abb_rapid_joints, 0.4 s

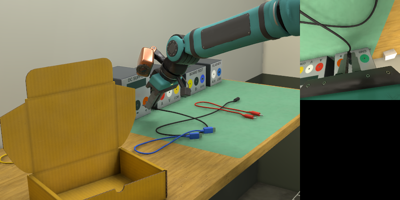R joints 4 -8 118 13 38 -22, 668 -6 911, 55 9 -83, -17 99 -1, 11. Base. Camera -362 971 1340, 70 -66 -28, -69 -72 -2
MoveAbsJ [4.2,-8.1,118.0,13.0,37.8,-21.9], vmax, fine, tool0;
g_MoveTo 10.7;
Set_base [0.0,0.0,0.0];

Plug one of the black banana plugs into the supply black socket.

MoveAbsJ [4.1,-7.4,117.7,13.2,37.3,-22.0], vmax, fine, tool0;
g_MoveTo 0.2;
Set_base [0.0,-0.1,0.0];
